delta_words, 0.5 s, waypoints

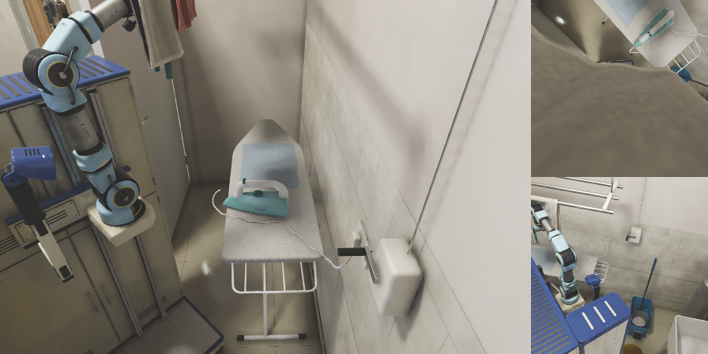R -337 375 1102, -1 100 0, 64 1 -77, 80. Camera 1846, 0 59 81, 100 1 0

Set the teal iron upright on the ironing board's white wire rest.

R right 157 down 113 away 3 cw 19
